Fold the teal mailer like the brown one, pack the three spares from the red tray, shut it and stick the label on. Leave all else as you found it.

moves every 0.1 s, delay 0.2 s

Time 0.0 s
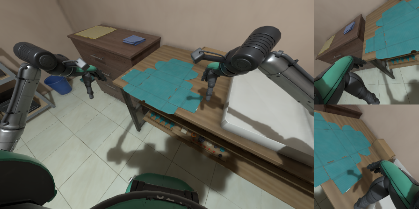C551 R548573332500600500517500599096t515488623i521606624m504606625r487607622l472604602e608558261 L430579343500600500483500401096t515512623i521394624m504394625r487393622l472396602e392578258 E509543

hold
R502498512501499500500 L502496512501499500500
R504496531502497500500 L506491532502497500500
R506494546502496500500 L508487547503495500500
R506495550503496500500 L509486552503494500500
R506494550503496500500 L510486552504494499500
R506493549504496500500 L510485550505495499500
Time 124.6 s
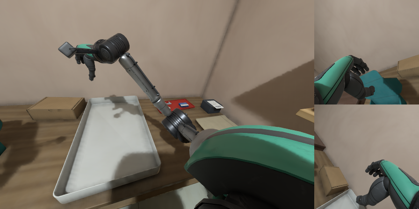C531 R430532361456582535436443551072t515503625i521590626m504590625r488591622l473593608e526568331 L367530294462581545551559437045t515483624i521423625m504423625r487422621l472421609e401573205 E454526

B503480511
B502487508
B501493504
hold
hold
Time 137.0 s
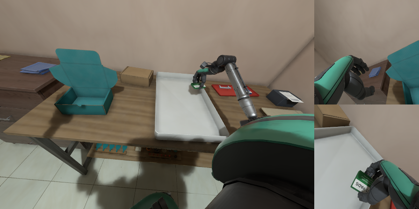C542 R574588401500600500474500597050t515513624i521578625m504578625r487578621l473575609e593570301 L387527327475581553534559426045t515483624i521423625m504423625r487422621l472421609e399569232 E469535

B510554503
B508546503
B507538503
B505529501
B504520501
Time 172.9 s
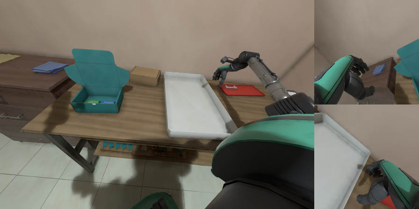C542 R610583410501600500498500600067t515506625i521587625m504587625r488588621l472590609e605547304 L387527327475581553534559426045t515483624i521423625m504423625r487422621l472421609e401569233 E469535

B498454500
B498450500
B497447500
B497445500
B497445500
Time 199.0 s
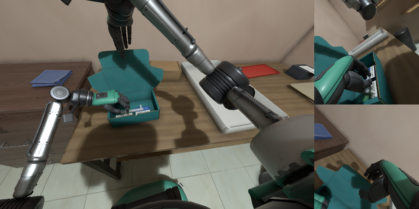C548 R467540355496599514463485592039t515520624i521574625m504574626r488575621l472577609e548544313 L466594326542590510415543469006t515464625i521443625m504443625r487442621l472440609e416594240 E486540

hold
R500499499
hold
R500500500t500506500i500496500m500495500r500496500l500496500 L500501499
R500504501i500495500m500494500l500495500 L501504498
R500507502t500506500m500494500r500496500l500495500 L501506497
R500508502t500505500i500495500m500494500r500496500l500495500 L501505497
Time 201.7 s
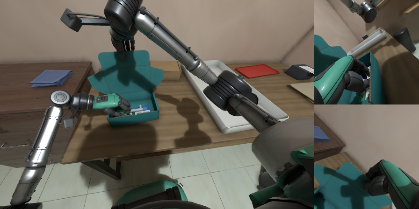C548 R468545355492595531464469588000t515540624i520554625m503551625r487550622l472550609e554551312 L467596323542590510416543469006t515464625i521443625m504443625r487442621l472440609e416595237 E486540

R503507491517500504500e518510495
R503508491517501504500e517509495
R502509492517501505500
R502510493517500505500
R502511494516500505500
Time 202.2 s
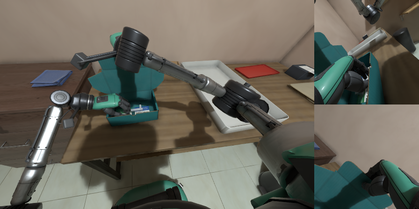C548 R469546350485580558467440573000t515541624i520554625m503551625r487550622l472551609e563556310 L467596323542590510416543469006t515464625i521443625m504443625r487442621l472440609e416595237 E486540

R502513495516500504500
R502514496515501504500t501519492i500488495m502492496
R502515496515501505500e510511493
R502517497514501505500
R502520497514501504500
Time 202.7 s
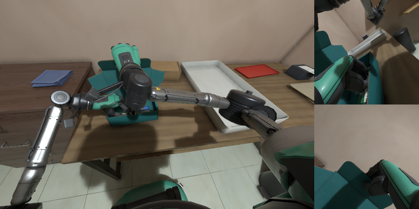C548 R470548347479555581473418550000t515541623i520555625m503552626r487550622l472551610e570563306 L467596323542590510415543469006t515464625i521443625m504443625r487442621l472440609e416595238 E486540

R502523497513501504500
R502525498512500504500
R502527500509500503500
R501529504506500502500e502508495
R500527507503500501500
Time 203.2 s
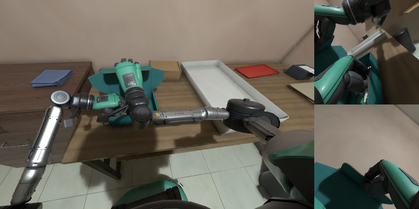C548 R470556344476532592479406527000t515540624i520554625m504552626r487550621l473549609e573569302 L467596323542590510415543469006t515464625i521443625m504443625r487442621l472440609e416595238 E486540

R500522507500500500500t502521491m500490496r501497499
R500516505 Lt501500499
hold
hold
Lt501501500
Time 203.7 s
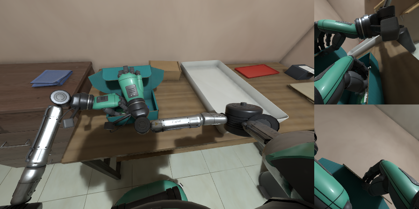C548 R470560344475523594482404519002t516541624i520558626m503558627r487553623l473549609e573570302 L467596323542590510415543469005t515463624i521443625m504443625r487442621l472440609e416595238 E486540

Lt501501501
L500501503
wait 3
Rt501513495i500491497m501491497r501496499 Lt500505500i500495500m500495500r500495500l500495500
Rt500502500i500498500m500498500r500499500 Lt500512500i500490500m500489500r501491500l499490500
R500511505t500499500i500501500m500501500r500501500l500501500 Lt500520499i500485500m500488500r501488500l500488500
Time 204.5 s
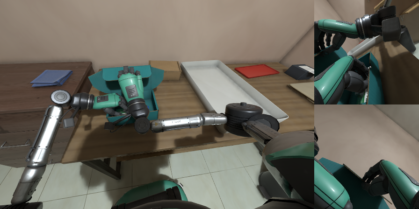C548 R470560344475523594482404519002t516541624i520558626m503558627r487553623l473549609e573570302 L467596323542590510415543469006t515464624i521443625m504443625r487442621l472440609e416595238 E486540

Rt500499500i500500499m500500499r500501499l500502500 Lt501521499i500487500m500487500r501490500l500489500
Rt500500499i500500499m500500499r500501499l500503500 Lt501517499r500491500l501491500
Rt500499499i500500499m500500499r501501499l500503500
Rt500493500i500503499m501505499r501507499l499510500
Rt499485500i500509499m501507497r500517499l499519501 Lt501501500
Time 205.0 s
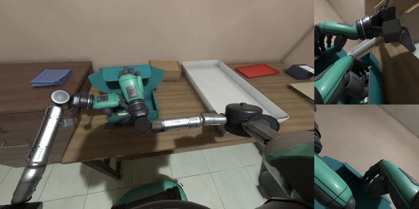C548 R470562345476526593481404521011t516537624i520564627m502564628r486558624l473551609e573571301 L467596323542590510415543469046t515487623i521426625m504426625r488427621l473424609e416595238 E486540

Rt499483501i501514498m501513497r500520497l499521501 Lt501499500
Ri501512497m502512496r501514498l500514501 Lt501497500
Rt500494500i502508498r501504499l500509500 Lt501496501
Rm502503498r501498501 Lt500495501
Ri501499500m501499499 Lt500495501
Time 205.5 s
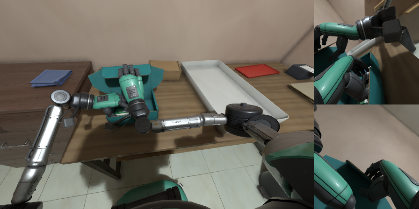C548 R470563345476527593481404523044t515520625i520580624m504579624r487578621l472573610e573571301 L467596323542590510415543469047t515487623i521426625m504426625r488426621l473423609e416595238 E486540

Ri500497501m501497500 Lt500495500
Ri500495501m500496501r500497500 Lt501495500
Ri500494501m500496501
Ri500494501m499495501
Ri500494501
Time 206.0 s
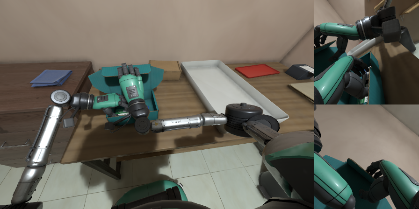C548 R470563345476527593481404523045t515520624i521580625m505579624r488576622l472576610e573571301 L467596323542590510415543469040t515481624i521426625m504426625r488426621l473423609e416595238 E486540

Ri500494500m499496501
Rm500496501r500501500
Ri500495500
R500500501i500495500m500497500 Lt500500501
R500499501
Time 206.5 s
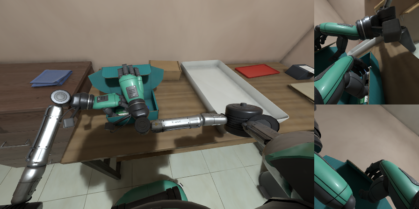C548 R470563345476527593481404523041t515520624i521577625m504575625r488574622l472576610e573571301 L467596323542590510415543469039t515480624i521426625m504426625r488426621l473423609e416595238 E486540

R500498501 L499499502
R500495500499500499500 L498497503
R501489499497500498500 L498495504t500501499
R501482497494500498500i499497499 L498490503
R501475495491500497500i499498499m500501500 L497481502
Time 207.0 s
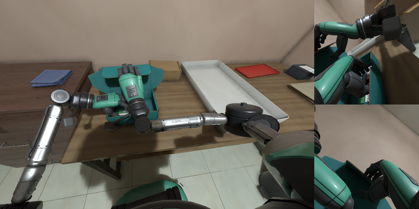C548 R470562345476528593480405523039t515520624i521574626m504573626r488575622l472576610e573570301 L466596323542590510415543469039t515480625i521426625m504426625r488426621l473423609e416595238 E486540

R501472493488500496500e497487508 L494472501
R502475492486500497500i500501500m500502500 L492467501
R504482493486501498500 L487468500499498500500
R509490495486503498500i501502501 L477472498497494500500
R515495498485504498500 L468477497495489500500
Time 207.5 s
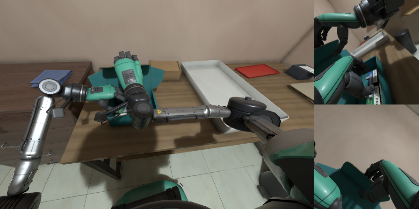C548 R471550342478547585476413542039t515520624i521573625m504574626r488575622l472576610e571565304 L464583325542590510416543468040t515481624i521426625m504426625r488426621l473423609e413591244 E486540

R522498501484506499500i500501500 L465484496494486500500
R529498504484507500500e510495500 L466489495493484500500
R534498507483507501500e516494498 L469492496493484499500
R538497509483507502500e520495496 L471494497493484499500
R539498511483506504500e523496493 L472494498492484498500
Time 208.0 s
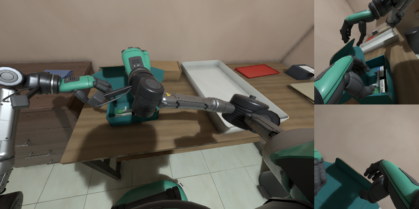C548 R480549341485567572479426564040t515520624i521574625m504574626r488575622l472576610e573564305 L449574323540591511424540449040t515481624i521426625m504426625r488426621l473423609e407588240 E486540

R537499513484505505500e527496491 L473495498492484498500
R534499515484502506500 L474494500493485498500
R531499516485499508500 L477494501493485497500
R528501516486496509500 L479494503493485496500
R525502516487495510500 L482494505493485496500
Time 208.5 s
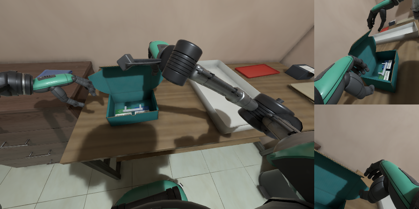C548 R501549347483586548490450586040t515520624i521574625m504574626r488575622l472576610e589561299 L433571322541591510445533423040t515481624i521426625m504426625r488426621l473423609e401586234 E486540

R524504516487495511500 L484493507493485495500
R524506516487495512500 L485493508494485495500
R523508516487496512500 L486493509494485495500e500499504
R522509516488496513500 L486494509494486494500
R522511517488496513500 L487494509494486493500
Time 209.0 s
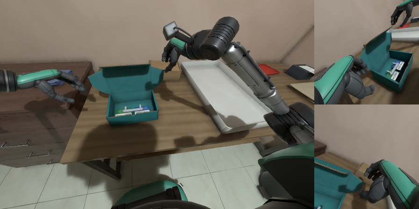C548 R513552355462589525490470595040t515520624i521574625m504574626r488575622l472576610e602560288 L424568325546588511471526408040t515481624i521426625m504426625r488426621l473423609e399585234 E486540

R521512518489496514500 L487494509494485493500
R520513518489497515500 L487494509494485492500
R520514519489497515500 L487494510495486492500
R519515520489497515500 L488494510496486491500
R515514517491498513500e498507497 L489495510496485491500
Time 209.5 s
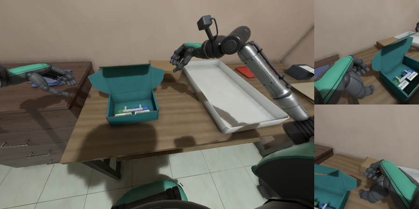C548 R523557363440580503488487599040t515520624i521574625m504574626r488575622l472576610e608562281 L418564330555583514499518402040t515481624i521426625m504426625r488426621l473423609e399584237 E486540

R508508510495499508500 L489496511496485490500
L489495511497485490500
L490496511498485489500
L492497509498487491500
L496499505499493495500
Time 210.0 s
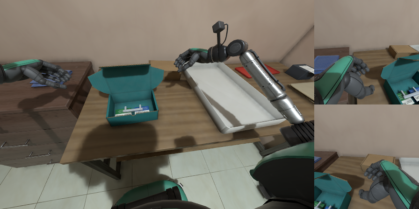C548 R528562368428569493487496599040t515520624i521574625m504574626r488575622l472576610e607564280 L412561336563573525528508404040t515481624i521426625m504426625r488426621l473423609e401584238 E486540

hold
hold
R500500499
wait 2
L500499499
L500499498
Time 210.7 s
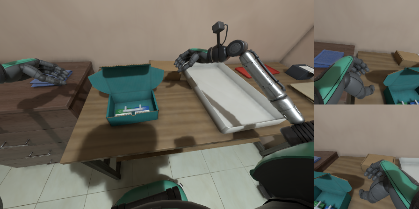C548 R528562368428570494487495599040t515520624i521574625m504574626r488575622l472576610e607564280 L411561339566569530536505407040t515481624i521426625m504426625r488426621l473423609e401585239 E486540

hold
hold
hold
R488495495498502501500 L512495508499501498500
R477491491496505503500 L524490515498502495500
R472491490496505503500 L529491517498502495500
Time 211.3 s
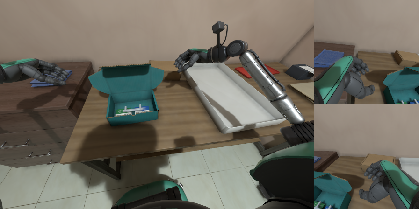C548 R528562368428570494487496599040t515520624i521574625m504574626r488575622l472576610e607564280 L411561338566569529536505407040t515481624i521426625m504426625r488426621l473423609e401585239 E486540

R474496492497503503500 L526496515498502497500
R476501494 L523502512
R478508496 L521507510500500499500
R480515498 L519514507
R483519499500501500500 L516519504
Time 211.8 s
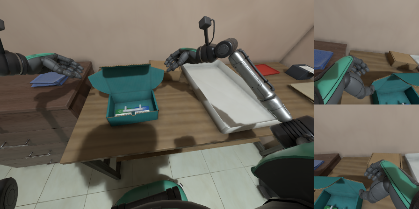C548 R513560364425566494493500600040t515520624i521574625m504574626r488575622l472576610e602567284 L426559346571566525534500406040t515481624i521426625m504426625r488426621l473423609e406584247 E486540

R490514499 L510514502
R496505499500500500500 L504506500
hold
hold
R499501500t500503500i500498500m500497500r500497500l500498500 L502501501t500498500i500502500m500503500r500502500l500502500
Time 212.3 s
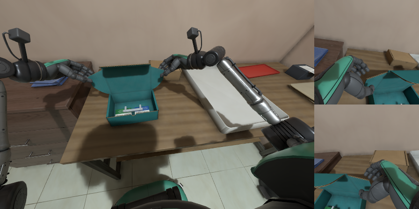C548 R508566364425566495493500600040t515520624i521574625m504574626r488575622l472576610e600569285 L430565347571566525534500406040t515481624i521426625m504426625r488426621l473423609e408587246 E486540

R496503500t500505500i500496500m500495500r500495500l500496500 L504503502t500495500i500505500m500505500r500505500l500504500
R495505500i500496500m500495500r500495500 L505505502
R495504499t500504500i500496500m500495500r500494500l500496500 L504504501t500496500i500505500m500505500r500505500l500504500
R497503499t500504500i500496500m500495500r500494500l500495500 L503502501t500497500i500505500m500505500r500505500l500504500
Rt500504500i500496500m500495500r500494500l500495500 Lt500497500i500505500m500505500l500504500
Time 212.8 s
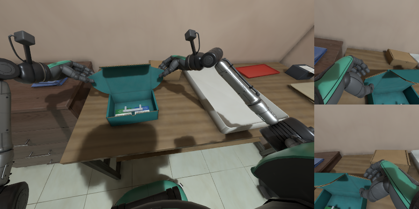C548 R507568364425566495493501600030t515524624i521570625m504569626r488570622l472572610e599570285 L432566348571566525534500406030t515476624i521431625m504431625r488431621l473427609e409587245 E486540

R500500500t500504500i500496500m500494500r500494500l500494500 L501500500t500497500i500505500m500505500r500505500l500505500
Rt500504500i500496500m500494500r500494500l500494500 Lt500496500i500505500m500505500r500505500l500505500
Rt500504500i500496500m500494500r500494500l500494500 Lt500496500i500505500m500505500l500505500
Rt500504500i500496500m500494500r500494500l500494500 Lt500496500i500505500m500505500r500505500l500505500
Rt500504500i500496500m500494500r500499500l500494500 Lt500496500i500505500m500505500r500505500l500505500
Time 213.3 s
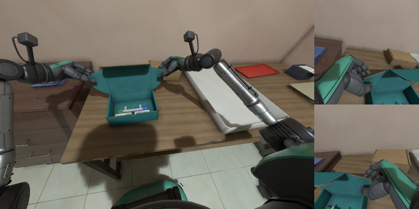C548 R506568364425566495493501600017t515530624i521564625m504560626r488561622l472564610e599570285 L432567348571566525534500406018t515472624i521438625m504439625r488438621l473434609e409588245 E486540

Rt500505500i500495500m500494500l500494500 Lt499496500i500505500m500505500l500505500
Rt500505500i500495500m500494500l500494500 Lt499496500i500505500m500505500r500505500l500505500
R500500499500501500500t500505500i500495500l500495500 L500500499500499500500t500496500i500505500m500505500r500505500l500505500
R500500497500506500500t500505500i500495500 L500500498500494500500t500496500i500505500m500505500r500505500l500505500
R500500495500512500500t499500500i500495500m500499499 L501500496500488500500t500495500r500504500l500505500
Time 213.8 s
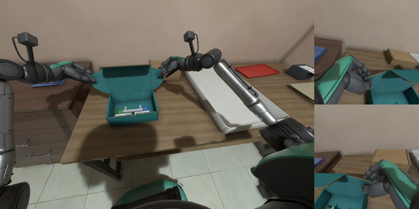C548 R506568364425566495493500600005t515536625i521558625m504553626r488559622l472556610e598570285 L432567348571566526534500406006t515466624i521445626m504445625r488444622l473441609e409588245 E486540

R500500493500516500500i500495500 L502499494500484500500t500495500m500501500
R499500492500516500500t500505498i500499499m500496498r500499499l500496500 L504499493500484500500t501495499i500503499m500502499r500504500l500506500
R498500492500516500500t501511497i500497498m500495498r500498499 L505500493500484500500t501490497i499505498m500504498r500502499
R498500492499516499500t502517494i500496497m500494497r500498499 L505500492500484500500t502486495i499507497m501506497r500503498
R497501489499517499500t503516495i500495498m501493497 L507500491500483500500t502486495r501504498
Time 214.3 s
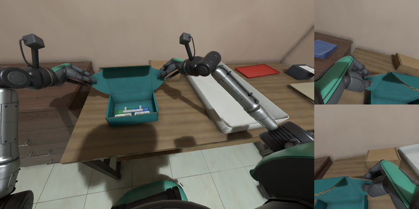C548 R506568361426566514519500598000t514537624i521552625m504554626r488559621l472551610e598573282 L433567346562566543557500418000t515464625i521450625m504447626r487448622l473449610e412592241 E486540

R496501488500517500500m501492496 L509500491500483500500t502485495i500508497m501508497r501503499
R494501487500517500500t503513495 L511500491500483500500
R491501486500516500500m500491496r500498499 L514500491499484500500t502486495
R489500486500515500500i499494497e477509510 L515500492499485500500
R487500488499514500500e475508511 L516499493500486500500
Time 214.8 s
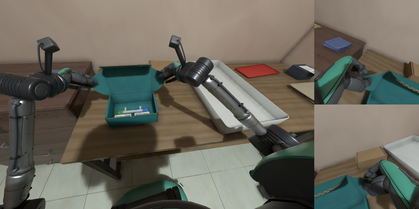C548 R506568357434566534545500589000t515540624i521553625m504554626r488558621l472549610e594577283 L435567342547566558577500437000t515462624i522450625m504449626r488449622l473451609e417595239 E486540

R486500489499512500500e473507511 L517499494500488500500m500504498
R486501490500510500500e474507509 L518499496500490500500
R485501491500508500500e476505509 L518500499500493500500
R485501493499506500500 L517501501500495500500e504498509
R485501497499503500500t501512496i500493498m501496499r500501501 L516501503499497499500e499495509
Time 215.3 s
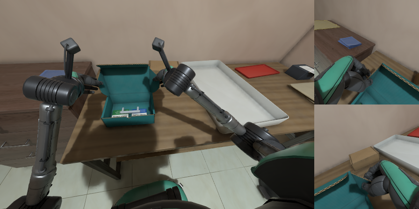C548 R500567352443566549566500575000t516540624i521554625m504551625r487557620l472549610e580582288 L442566340531566568591501458000t518463625i522447626m504451625r488451621l473451609e426597242 E486540

R484501498499501500500 L515500503499499500500t497485495m500502499e498495509
R486502498 L513500503e499497506
Rt498511496r500499500 Lt495486495i498516495m500504498
L507501502500503499500
Lt493486495
